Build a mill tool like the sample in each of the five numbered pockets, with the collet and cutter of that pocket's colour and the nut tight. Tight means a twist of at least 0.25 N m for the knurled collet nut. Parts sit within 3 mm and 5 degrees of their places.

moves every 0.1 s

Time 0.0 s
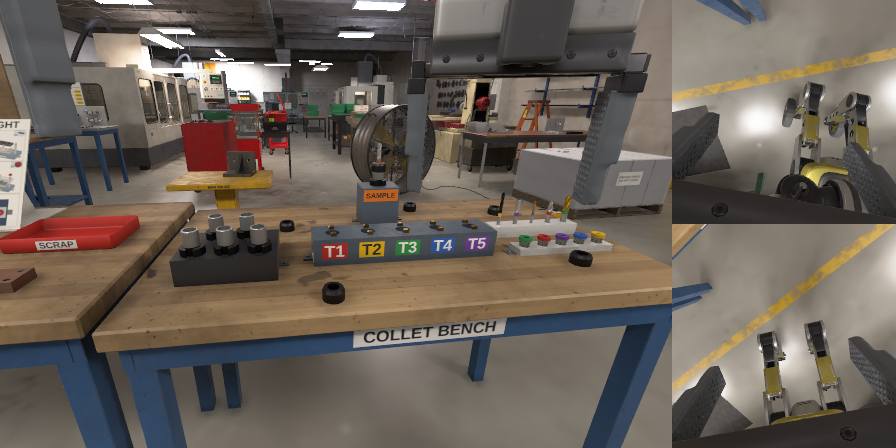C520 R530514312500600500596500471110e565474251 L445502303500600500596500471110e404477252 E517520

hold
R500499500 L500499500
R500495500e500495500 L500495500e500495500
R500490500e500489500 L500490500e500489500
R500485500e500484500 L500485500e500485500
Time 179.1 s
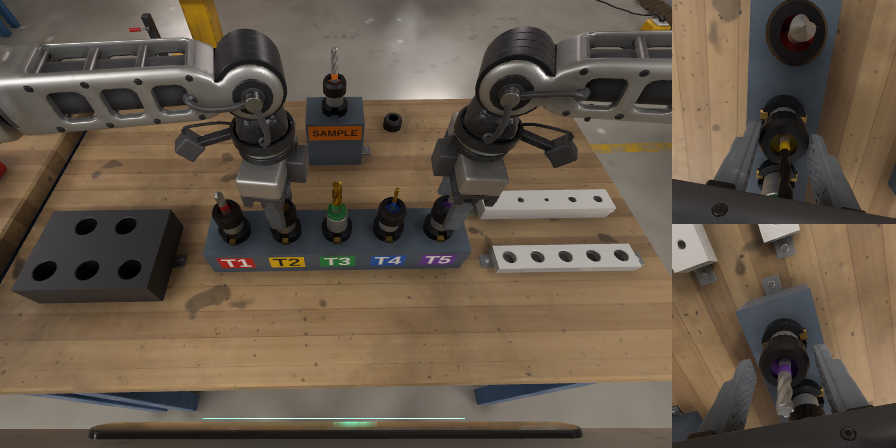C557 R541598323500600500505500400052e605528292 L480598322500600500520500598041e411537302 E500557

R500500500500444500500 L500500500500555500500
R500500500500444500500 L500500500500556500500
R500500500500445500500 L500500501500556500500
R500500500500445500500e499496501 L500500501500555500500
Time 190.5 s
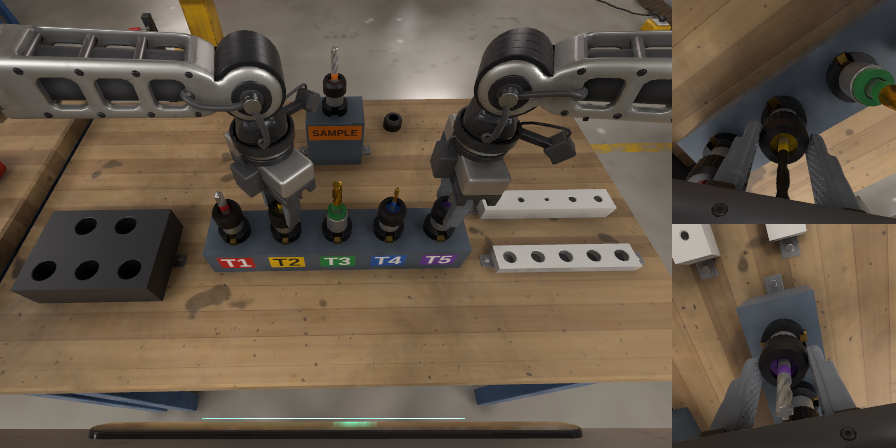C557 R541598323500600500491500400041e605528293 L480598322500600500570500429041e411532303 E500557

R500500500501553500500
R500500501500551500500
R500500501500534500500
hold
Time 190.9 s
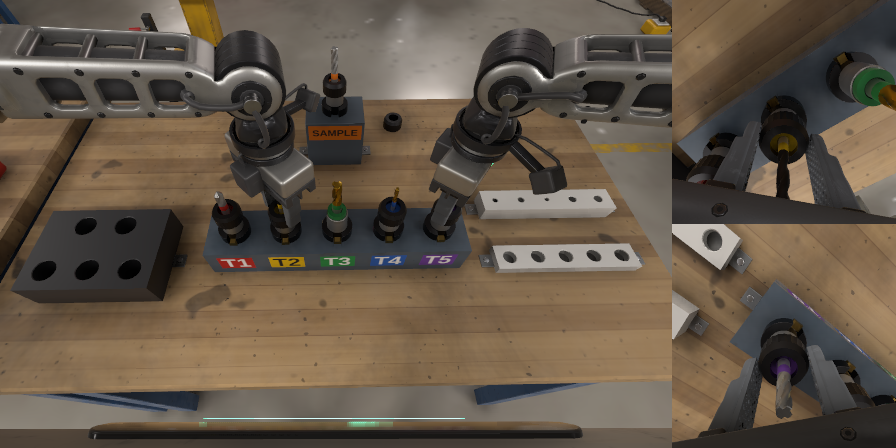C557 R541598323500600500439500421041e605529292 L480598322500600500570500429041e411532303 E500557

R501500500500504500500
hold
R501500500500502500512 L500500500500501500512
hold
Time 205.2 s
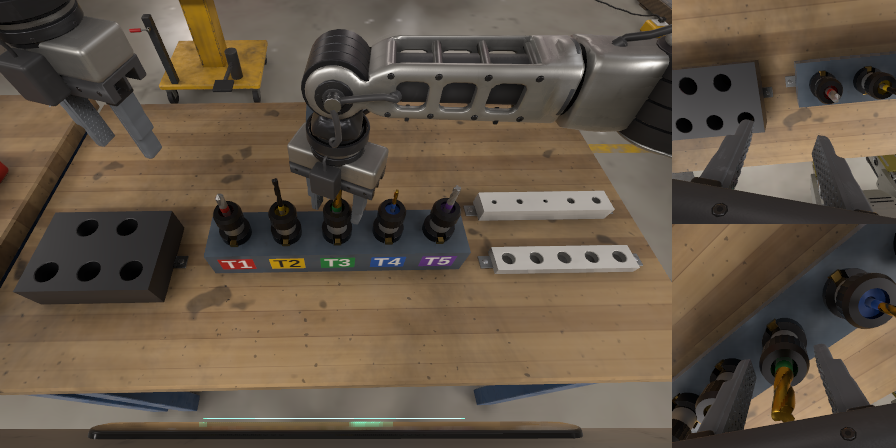C557 R500598322500600500591500459051e571538308 L441564321500600500595500470053e383517278 E500557

R500500500500500500460
R500500500500499500490
R500500500500511500490
R500500500500532500490
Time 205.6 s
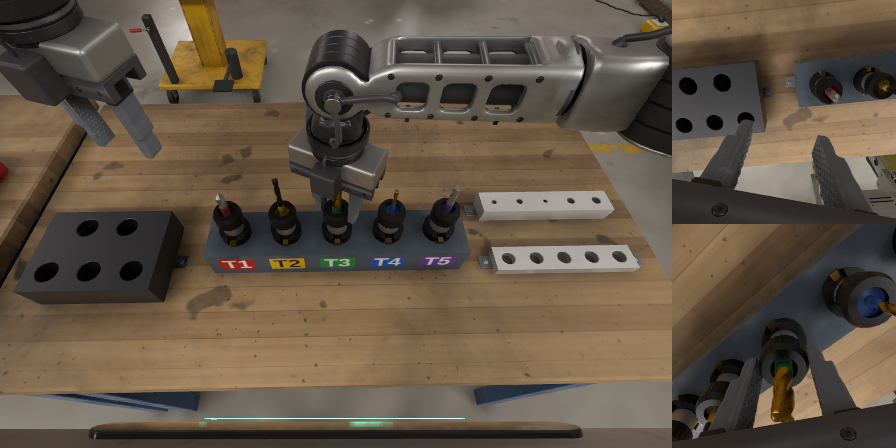C557 R500598322500600500589500454041e571538308 L441564321500600500595500470053e383517278 E500557

R500500500500546500500
R500500500500550500500
R500500500500550500500e499510498
R500500500500550500500
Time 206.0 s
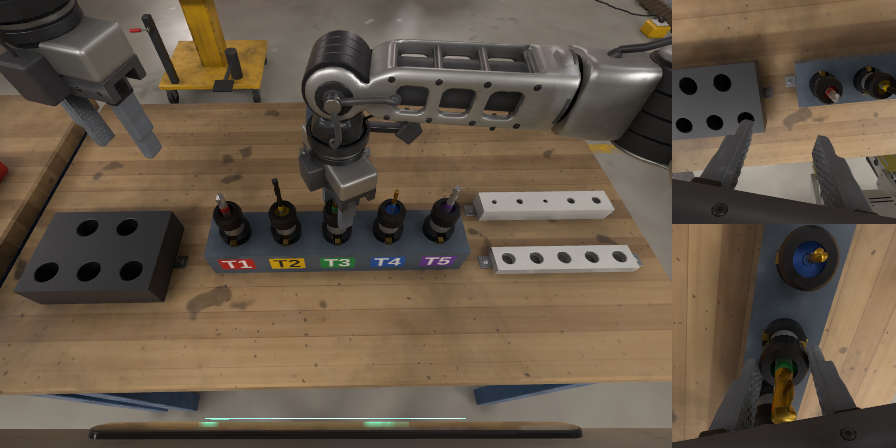C557 R500598322500600500536500407041e571541308 L441564321500600500595500470053e383517278 E500557

R499500500500550500500
R499500500500551500500
R499500500500551500500
R500500500500550500500
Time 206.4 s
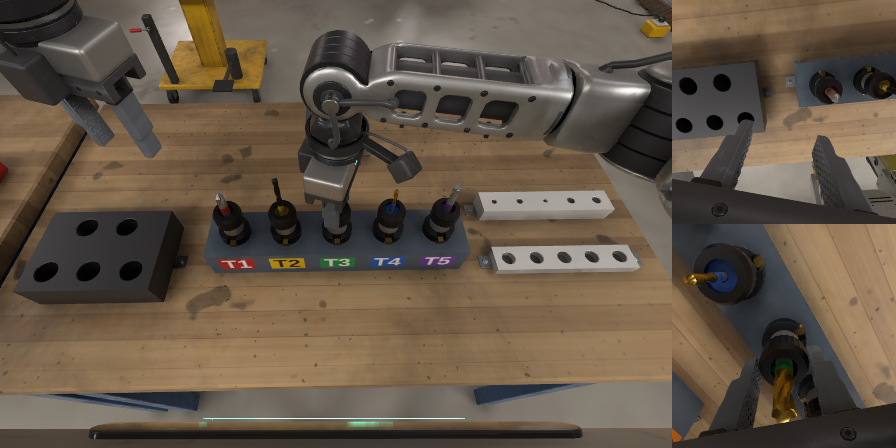C557 R500598322500600500462500408041e570544307 L441564321500600500595500470053e383517278 E500557

R500500500500550500500
R500500500500551500500
R500500501500551500500
R500500501500551500500
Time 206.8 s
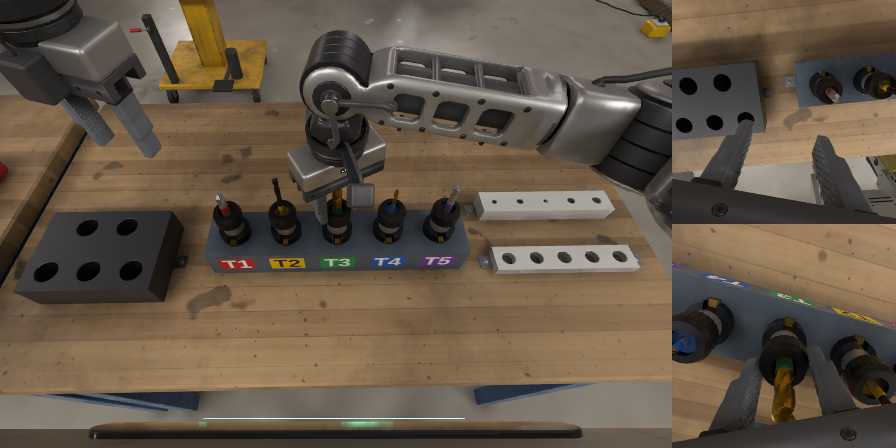C557 R500598322500600500409500460041e570548306 L441564321500600500595500470053e383517278 E500557

R500500500500551500500
R500500500500550500500
R500500500500550500500
R500500500500551500500
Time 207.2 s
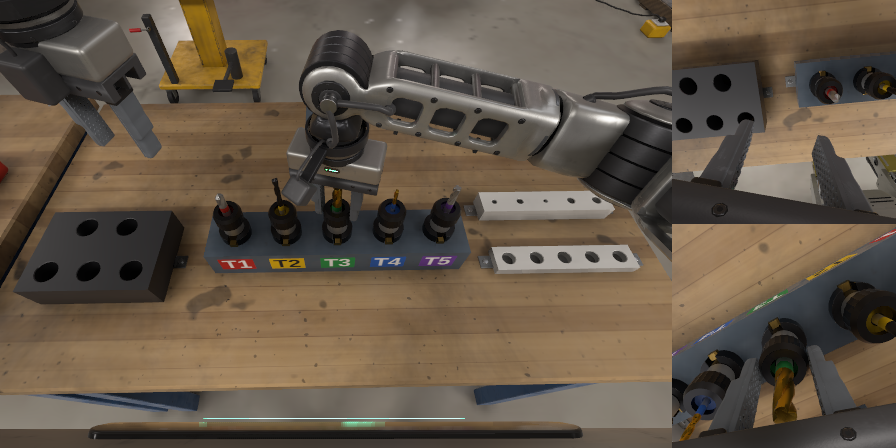C557 R500598322500600500406500534041e569552304 L441564321500600500595500470053e383517278 E500557

R499500500500551500500
R500500500500550500500e499502499
R500500500500550500500
R500500500500551500500
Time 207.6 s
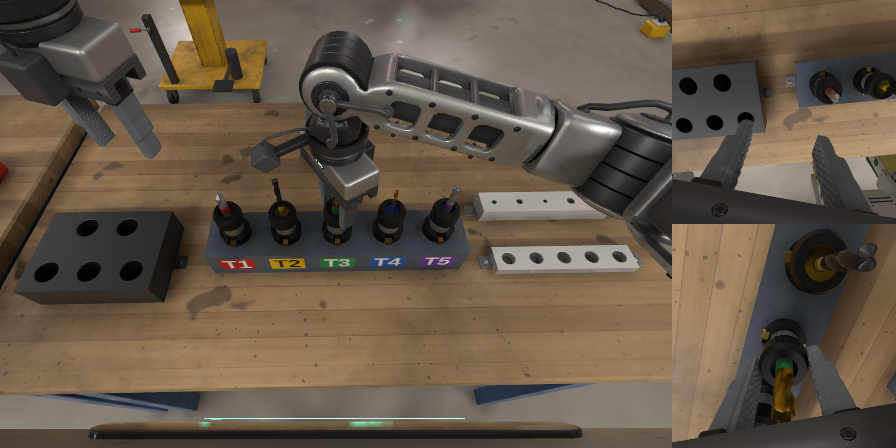C557 R500599322500600500455500589041e569554303 L441564321500600500595500470053e383517278 E500557

R500500500500539500511
R500500500500519500500
hold
hold
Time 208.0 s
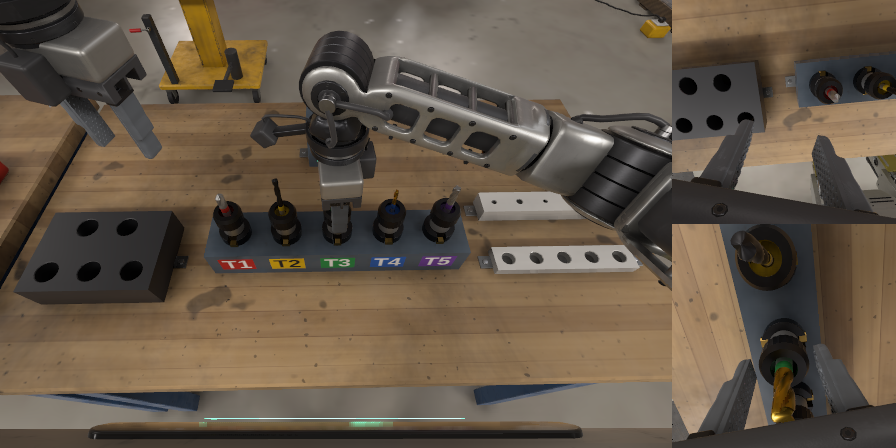C557 R500598322500600500490500600052e568557302 L441564321500600500595500470053e383517278 E500557

R500500500500487500500
R500500500500465500500
R500500500500450500500
R500500500500445500500
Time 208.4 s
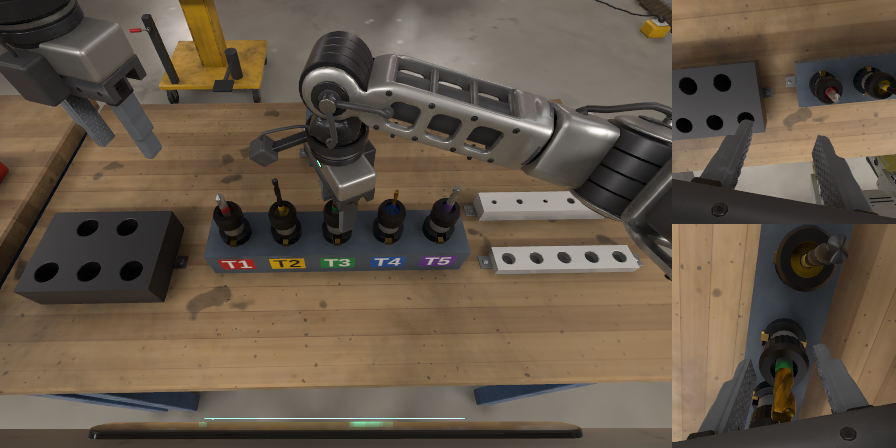C557 R500599322500600500448500586052e569554304 L441564321500600500595500470053e383517278 E500557

R500500500500445500500
R500500500500445500500
R500500500500445500500
R500500500500444500500
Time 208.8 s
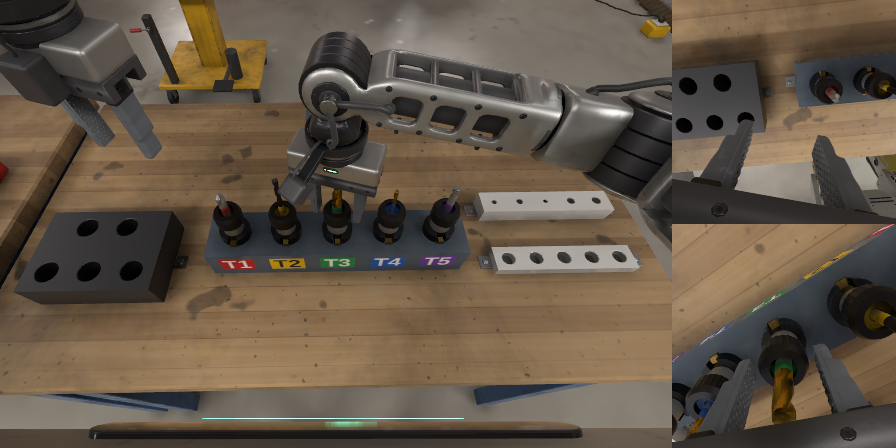C557 R500599322501600500402501519052e570549305 L441564321500600500595500470053e383517278 E500557

R500500500500444500500
R500500500500445500500
R500500500500445500500
R500499500500445500500
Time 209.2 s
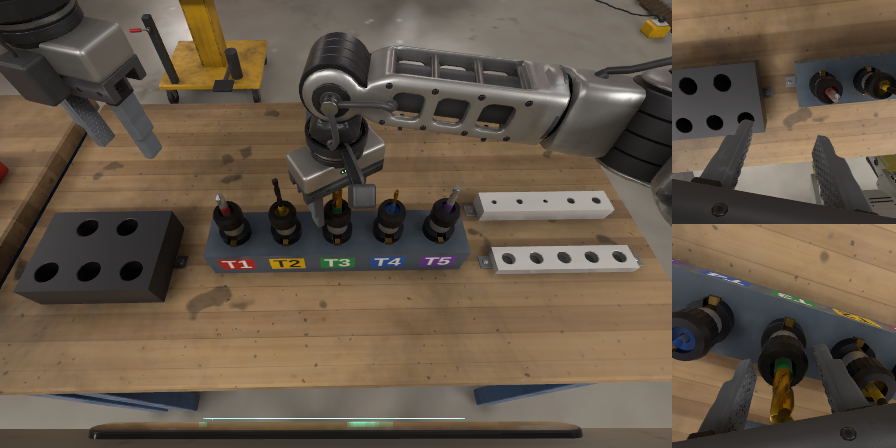C557 R500599322500600501420501440052e570545307 L441564321500600500595500470053e383517278 E500557

R500500500499445500500
R500500500499445500500
R500500500500445501500
R500500500500445501500
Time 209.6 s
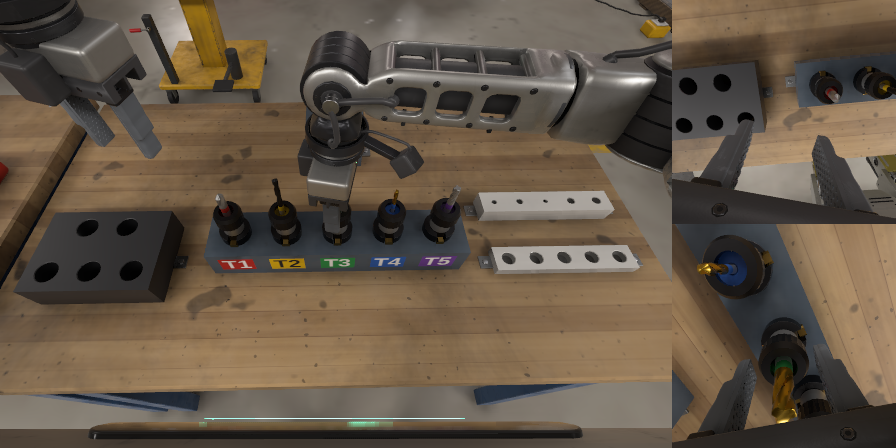C557 R500598322500600500491500400052e571541308 L441564321500600500595500470053e383517278 E500557

R500500500500445500500
R499499500500444500500
R500500500500444500500
R500500500500445500500
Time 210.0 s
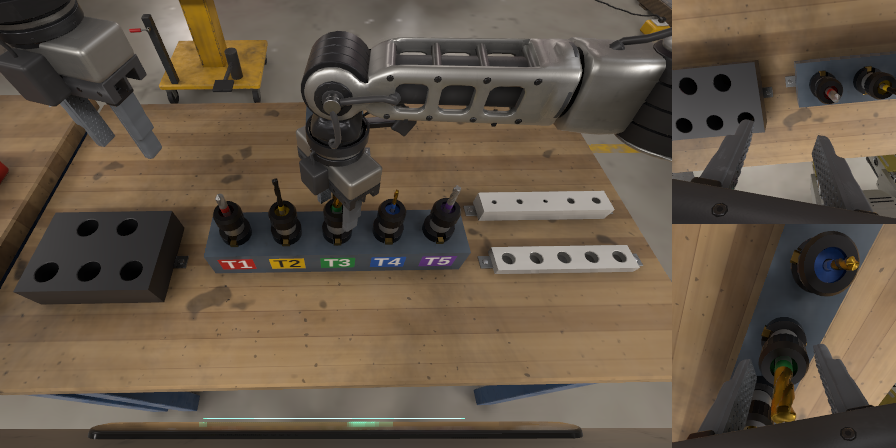C557 R500598322500600500568500426052e571538308 L441564321500600500595500470053e383517278 E500557

R500500500500445500500
R500500500500445500500
R500500500500445500500
R500500500500445500500
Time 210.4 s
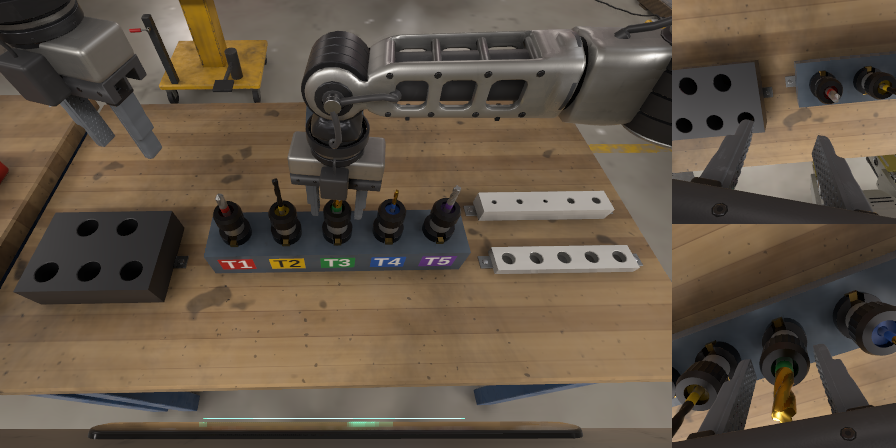C557 R500598322500600500600500500052e571536309 L441564321500600500595500470053e383517278 E500557

R500500500500445500500
R500500500500445500500
R500500500500444500500
R500500500500444500500
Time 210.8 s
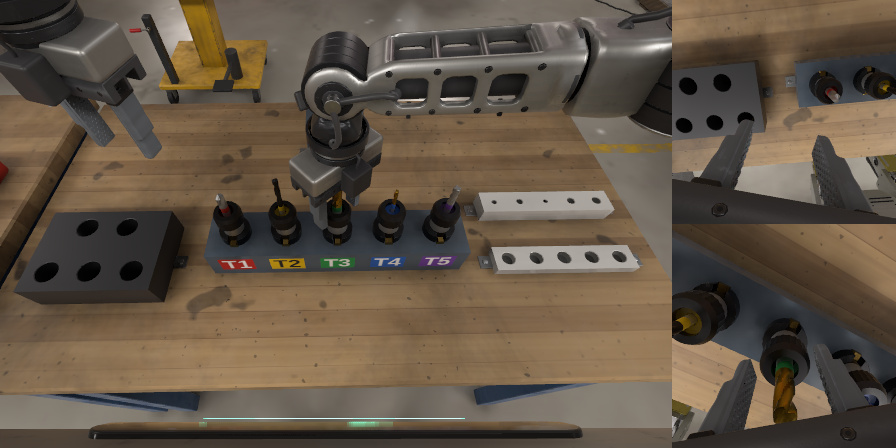C557 R500599322500600500567500574052e570533309 L441564321500600500595500470053e383517278 E500557

R500500500500457500500
R500500500500480500500
R500500500500495500500
hold
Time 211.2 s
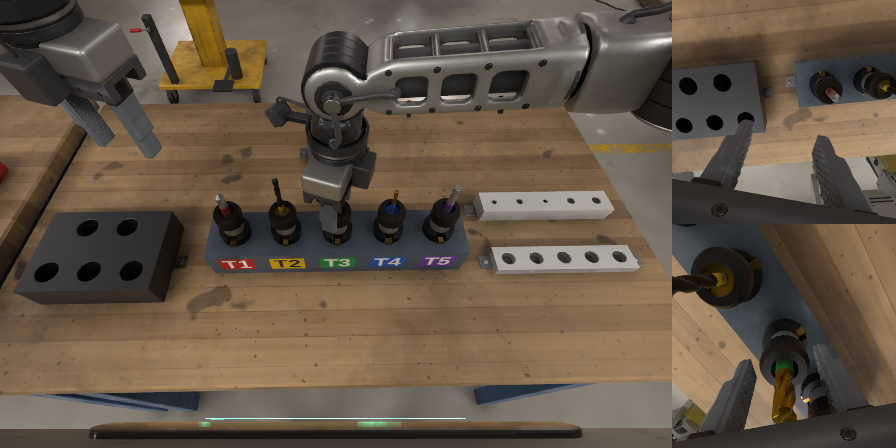C557 R500599322500600500533500594052e570533309 L441564321500600500595500470053e383517278 E500557

hold
R500500500500500500460
R500500500500500500460
R500500500500500500460
hold
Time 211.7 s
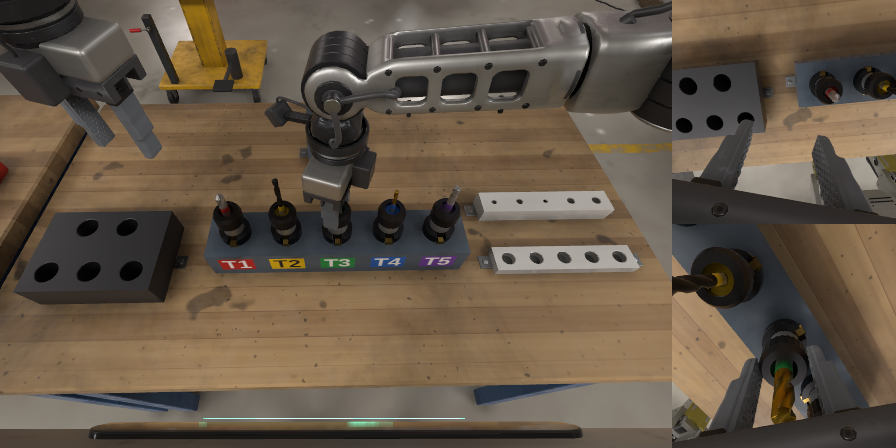C557 R500598322500600500533500594041e570533309 L441564321500600500595500470053e383517278 E500557

R500500500500513500500
R500500500500535500500
R500500500500550500500
R500500500500555500500
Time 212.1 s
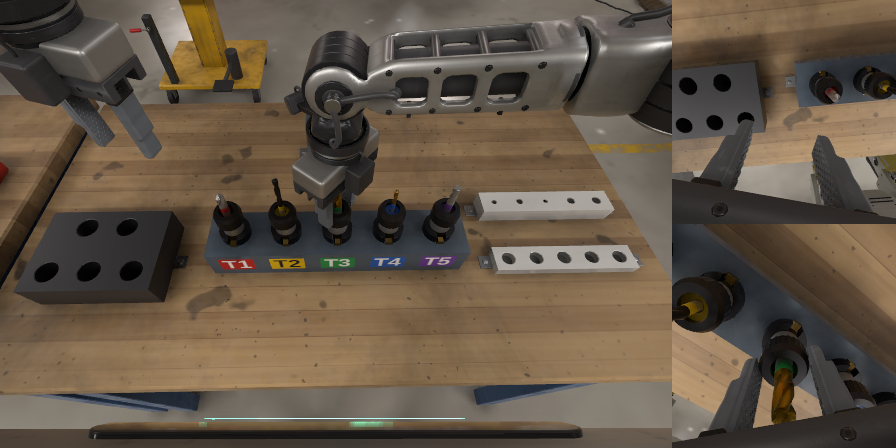C557 R500599322500600500563500578041e570534309 L441564321500600500595500470053e383517278 E500557

R500500500500555500500
R500500500500555500500
R500500500500555500500
R499500500500556500500
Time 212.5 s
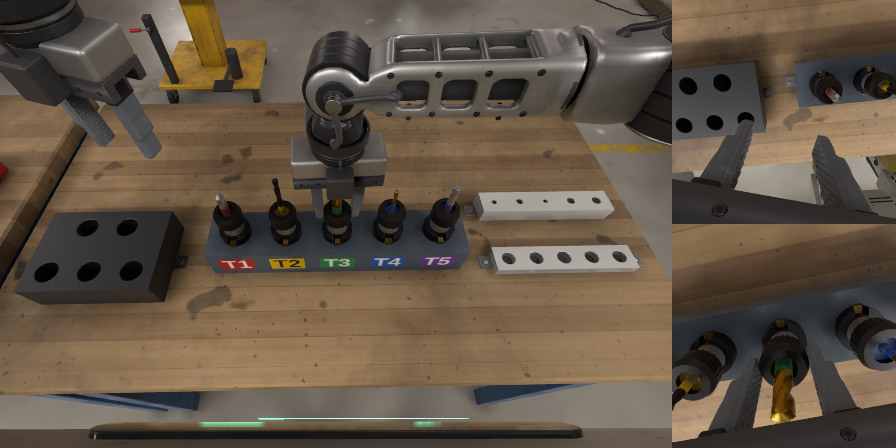C557 R500599322500600500600500496041e571536309 L441564321500600500595500470053e383517278 E500557

R499500499500556500500
R499500500500555500500
R499500500500555500500
R499500500500555500500
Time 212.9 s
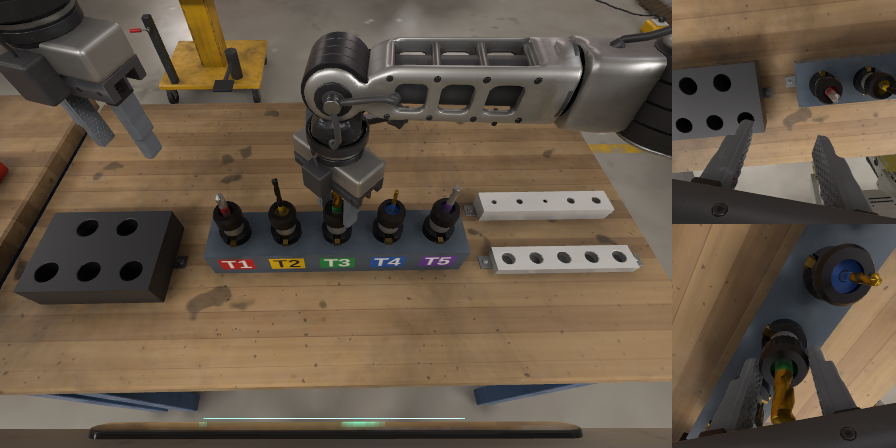C557 R500599322500600500564500423041e570538308 L441564321500600500595500470053e383517278 E500557

R499500500500555501500
R499500500500556501500
R499500500500556501500
R499500500500555500500
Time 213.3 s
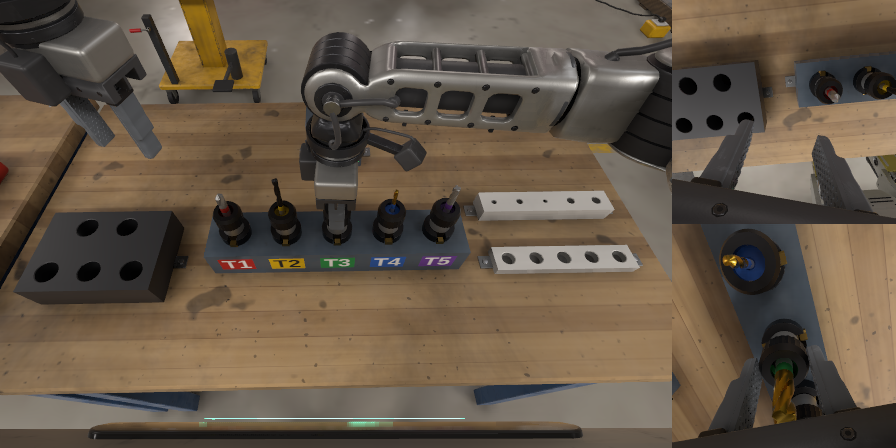C557 R500599322500600500486500401041e571541308 L441564321500600500595500470053e383517278 E500557

R499500500500555500500
R499500500500555501500
R499500500500556501500
R499500501500556500500
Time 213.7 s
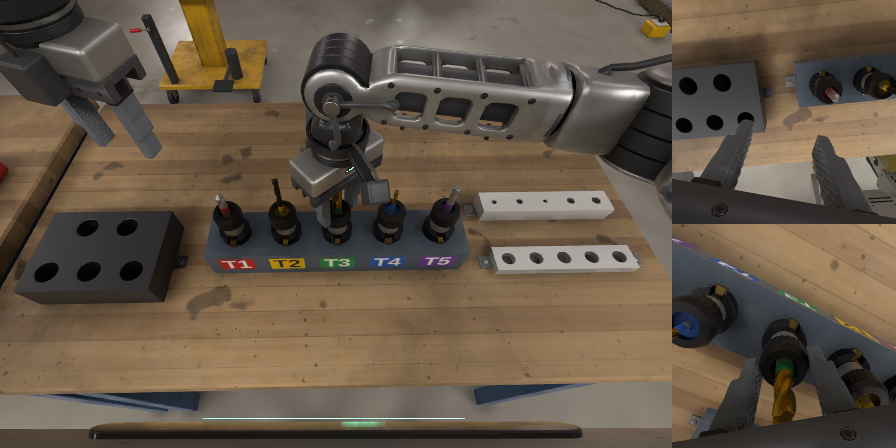C557 R500599322500600500417500444041e570545307 L441564321500600500595500470053e383517278 E500557

R499500501500555500500
R499500501500555501500
R499500501500556501500
R499500500500556500500
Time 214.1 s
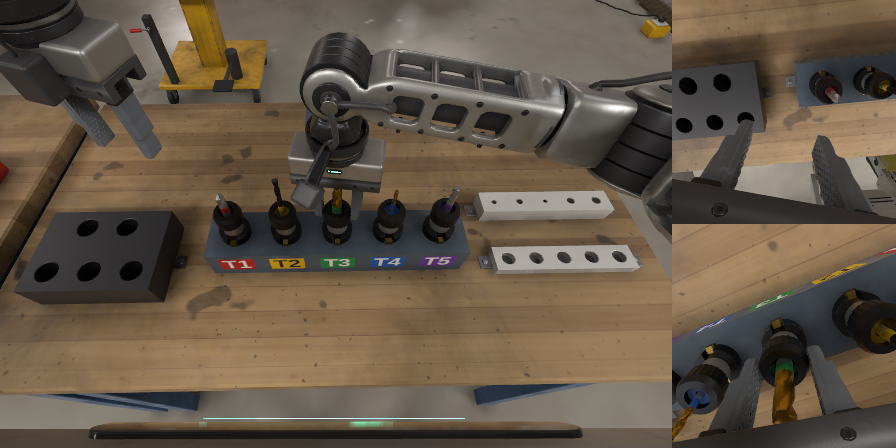C557 R500599322500600500403500524041e570549306 L441564321500600500595500470053e383517278 E500557

R500500500500555500500
R500500501500555501500
R500500501500555500500
R500500500500556500500
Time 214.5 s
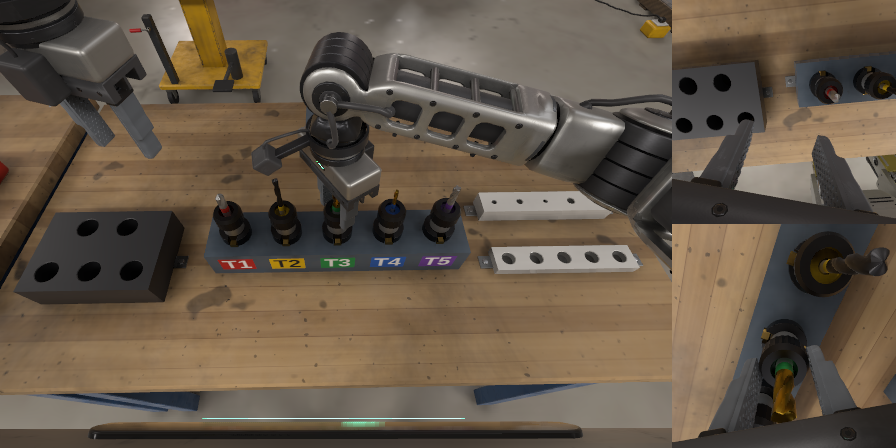C557 R500599322500600499452501588041e569553304 L441564321500600500595500470053e383517278 E500557

R500500500501543500511
R500500500500521500500
hold
hold
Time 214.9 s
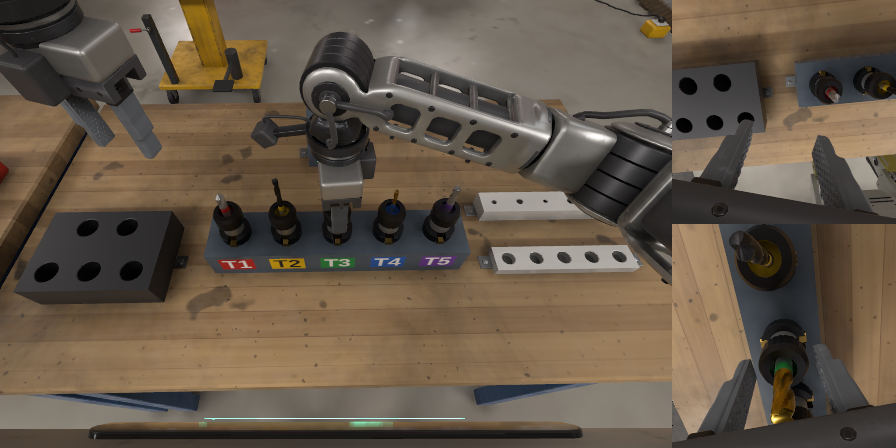C557 R500599322500600500490500600052e568556303 L441564321500600500595500470053e383517278 E500557

R500500500500487500500
R500500500500465500500
R500500500500450500500
R500500500500445500500
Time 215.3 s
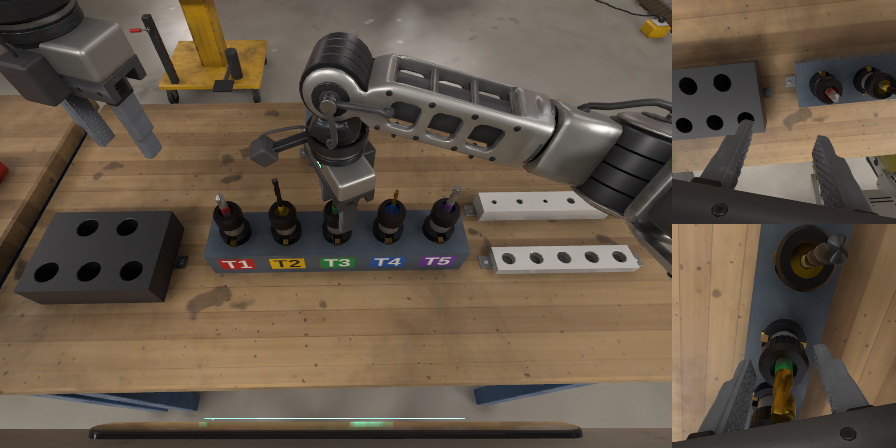C557 R500599322500600500448500586052e569553304 L441564321500600500595500470053e383517278 E500557

R500500500500445500500
R500500500500445500500
R500500500501444500500
R500500500500444500500
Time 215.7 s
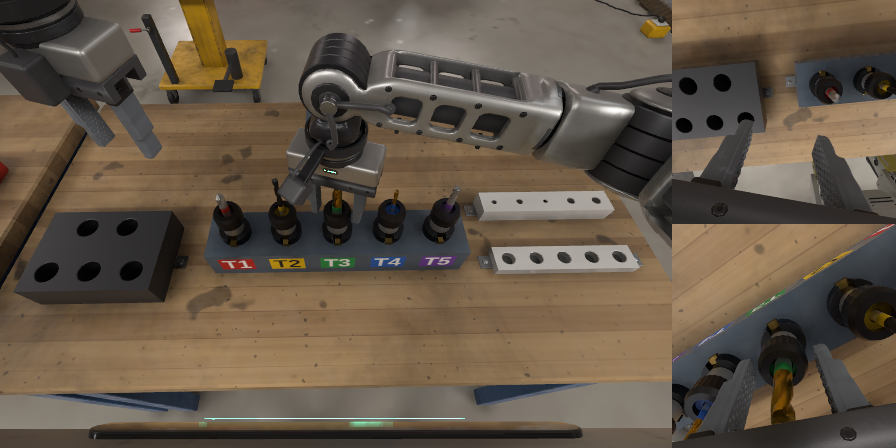C557 R500599322500600500402500519052e570548306 L441564321500600500595500470053e383517278 E500557

R501500500500445500500
R500500500500445500500
R500499500500445500500
R500500500500445500500
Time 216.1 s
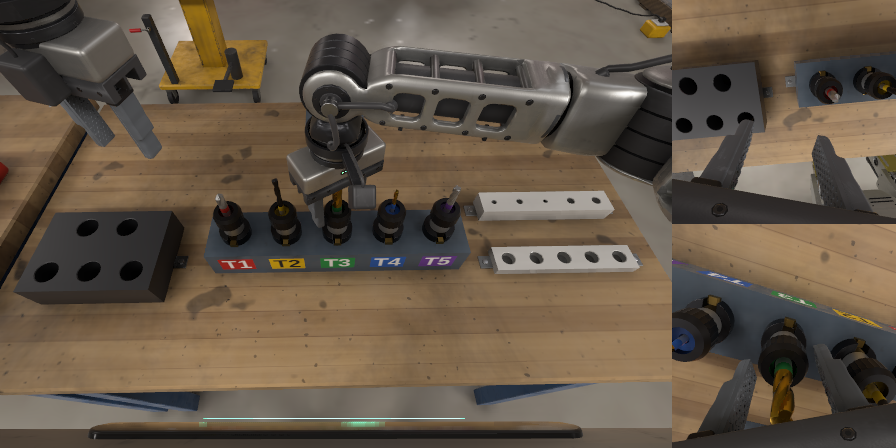C557 R500599322500600500420501440052e570544307 L441564321500600500595500470053e383517278 E500557

R500500501500445500500
R500500500500445500500
R500500500500445500500
R500500500499445500500
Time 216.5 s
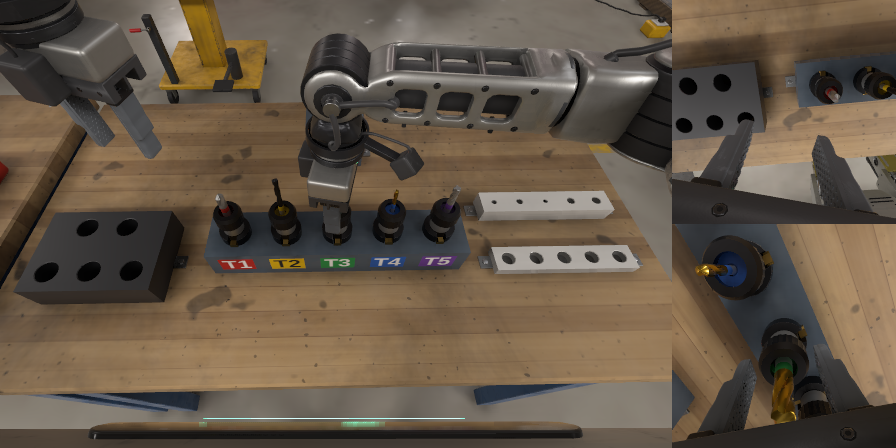C557 R500599322500600501491501400052e571541308 L441564321500600500595500470053e383517278 E500557

R500500500499445500500
R500500500500444500500
R499500500500444500500
R500500500500445500500
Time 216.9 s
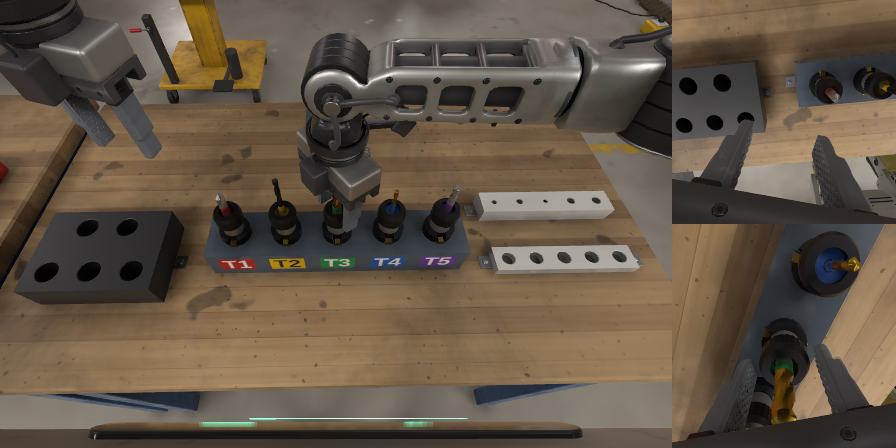C557 R500599322500600500568500426052e570538308 L441564321500600500595500470053e383517278 E500557

R500500500500445500500
R500500500500445500500
R500500500500445500500
R500500500500445500500
